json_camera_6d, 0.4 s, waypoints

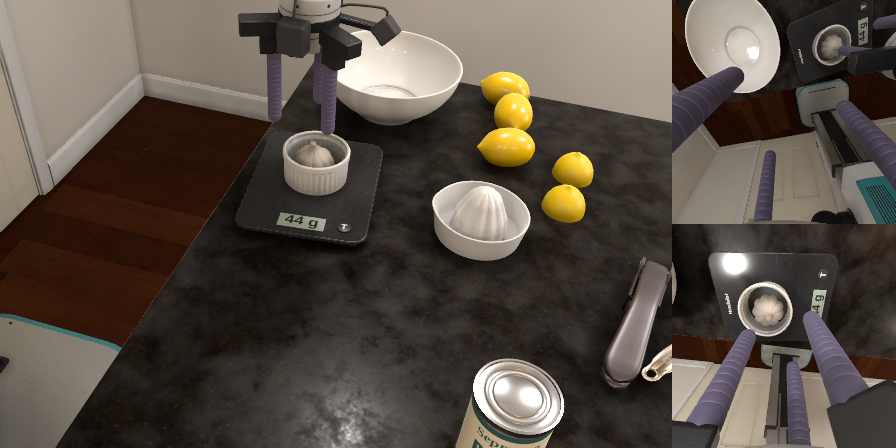R -35 -139 854, -5 75 66, 63 54 -57, 63. L -7 -366 878, -6 75 66, -28 62 -73, 116. Camera 602, 6 -75 -66
{"right": {"position": [-0.035, -0.139, 0.854], "rotation": [0.779, -0.387, 0.494, 0.625, 0.537, -0.566], "gripper": 0.063}, "left": {"position": [-0.007, -0.366, 0.878], "rotation": [0.959, 0.226, -0.173, -0.279, 0.621, -0.732], "gripper": 0.116}}

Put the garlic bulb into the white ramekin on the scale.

{"right": {"position": [-0.067, -0.115, 0.778], "rotation": [0.779, -0.383, 0.497, 0.625, 0.540, -0.564], "gripper": 0.116}, "left": {"position": [-0.007, -0.366, 0.877], "rotation": [0.959, 0.225, -0.174, -0.279, 0.623, -0.731], "gripper": 0.116}}
